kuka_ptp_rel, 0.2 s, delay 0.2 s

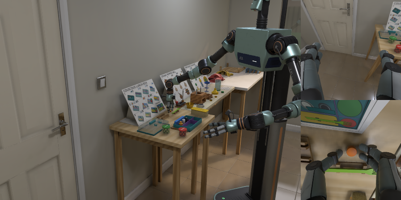R joints 23 36 33 35 -66 98, 420 -596 868, -2 -2 -100, -64 -77 3, 35, tips 0 -27 146, 12 26 147, -12 26 147. L joints -6 36 89 105 -39 9, 560 312 1082, 75 -58 -32, -62 -78 -4, 126, tips 0 75 145, 12 -74 147, -12 -74 147. Torso joints 934. Base. Camera 1244 1481 1661, -29 -91 -30, -95 30 -1

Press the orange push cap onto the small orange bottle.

R: PTP_REL {A1 -0.11, A2 0.04, A3 0.13, A4 0.08, A5 -0.02, A6 0.02}
R: GRIP(23.2)
R: SET_thumb({thumb_x 0.0, thumb_y 1.9, thumb_z 0.0})
R: SET_index({index_x 0.0, index_y -1.8, index_z 0.0})
R: SET_middle({middle_x 0.0, middle_y -1.5, middle_z 0.0})
L: PTP_REL {A1 -0.08, A2 0.05, A3 0.11, A4 0.03, A5 0.06, A6 0.01}
